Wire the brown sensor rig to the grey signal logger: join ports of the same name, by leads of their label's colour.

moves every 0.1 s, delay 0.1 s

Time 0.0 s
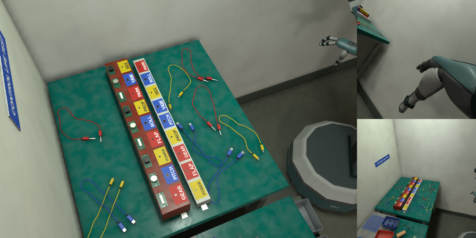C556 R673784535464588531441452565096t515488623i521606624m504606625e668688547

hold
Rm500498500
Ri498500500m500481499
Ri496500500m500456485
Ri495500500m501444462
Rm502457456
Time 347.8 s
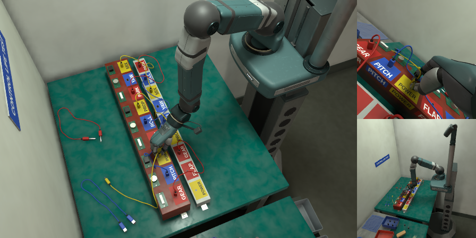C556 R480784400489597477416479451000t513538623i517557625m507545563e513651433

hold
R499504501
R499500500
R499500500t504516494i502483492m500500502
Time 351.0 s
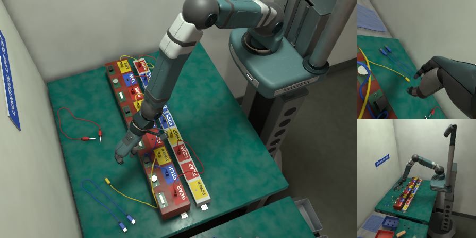C556 R448775388487599502427492432016t516525624i515568625m507543574e512647437

R467528485507494501500
R471530487506494501500
R479529491505494502500
R487524495504495502500
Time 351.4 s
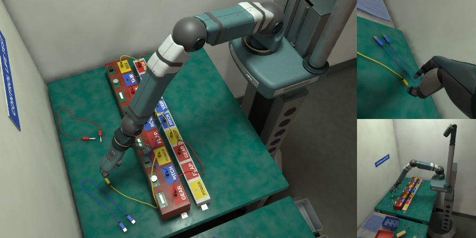C556 R434787383486598511434499425016t516525624i515568625m507543574e505665434

R495514498
R499505499
R500500500500500500500
hold
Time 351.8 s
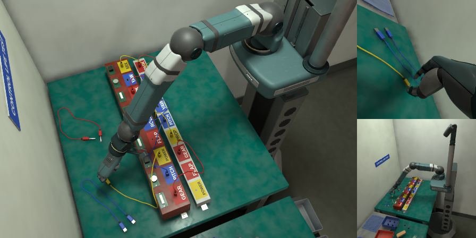C556 R432792382484598513436500423016t516525624i515568625m507543574e503673433

hold
R497507497
R493514495
R493517495
R495517497
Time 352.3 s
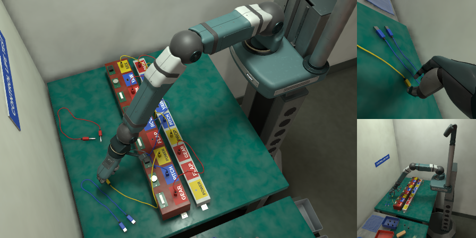C556 R431794381485598513436500423016t516525624i515568625m507543574e503678432

R498516499
R499513500
R500507500
R501503500
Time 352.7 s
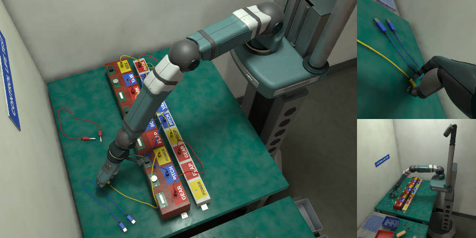C556 R429802380484598513436500423016t516525624i515568625m507543574e502685432

hold
Rt500505500i500496500
hold
Ri500495500
Rt500506500i500494500
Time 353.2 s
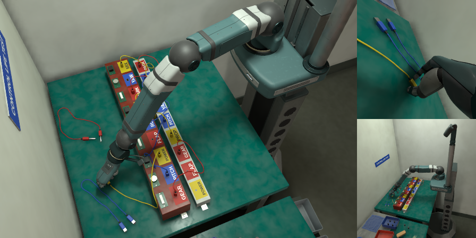C556 R429802380484598513436500423014t515527625i515567626m507543574e502685432

Rt500505500
Rt500505500i501493500
R500502501500500500500t500505500i501492500
Rt500505500i501491499
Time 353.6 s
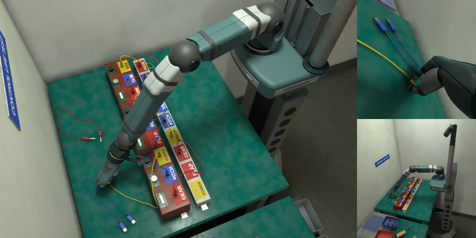C556 R429802379484598513436500423007t515532625i515564626m507543574e502685432

Rt500505500i501490499
Rt500505500i501490499
Rt500503499i501492498
R501503502t501507497i502489496m500500498
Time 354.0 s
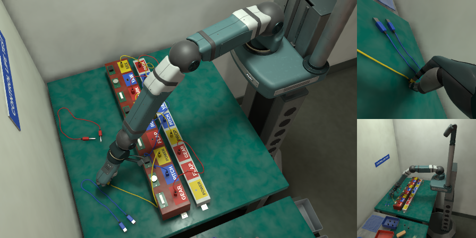C556 R429802379483598513436499423000t515536625i515560627m507543574e502685432

Rt501511496i502486495m500500497
Rt501511496
Ri503485495m500500497
Rm500500497
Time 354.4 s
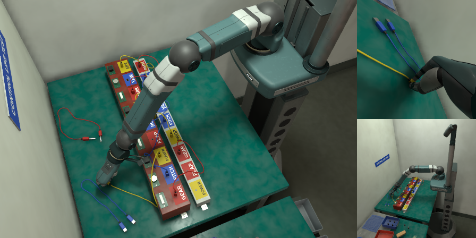C556 R429802379483598513436499423000t515537624i515559627m507543572e502685432

R501501502m500500497
R502498501m500500497
R501494501
R500487500t501509497i501487496m500500497
